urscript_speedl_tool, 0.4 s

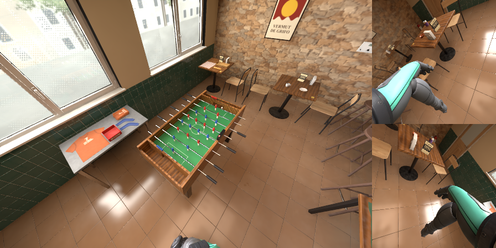R -402 1178 -337, -4 100 -1, -97 -4 -24, 96, tips 15 -12 123, 21 106 124, 4 106 125, -13 107 122, -28 104 102. L -221 1184 -741, -3 100 -1, 97 3 24, 96, tips 15 12 123, 21 -106 124, 4 -106 125, -13 -107 122, -28 -104 102. Base. Camera 1436, -4 74 67, 100 6 0

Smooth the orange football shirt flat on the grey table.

speedl(in_tool([0.000, 0.000, 0.000, 0.00, 0.00, 0.00]), a=5) # right
rq_move(0) # right
set_thumb([0.000, 0.000, 0.000]) # right
set_index([0.000, 0.000, 0.000]) # right
set_middle([0.000, 0.000, 0.000]) # right
set_ring([0.000, 0.000, 0.000]) # right
set_little([0.000, 0.000, 0.000]) # right
speedl(in_tool([0.000, 0.000, 0.000, 0.00, 0.00, 0.00]), a=5) # left
rq_move(0) # left
set_thumb([0.000, 0.000, 0.000]) # left
set_index([0.000, 0.000, 0.000]) # left
set_middle([0.000, 0.000, 0.000]) # left
set_ring([0.000, 0.000, 0.000]) # left
set_little([0.000, 0.000, 0.000]) # left
set_base([0.135, 0.000, -0.173])
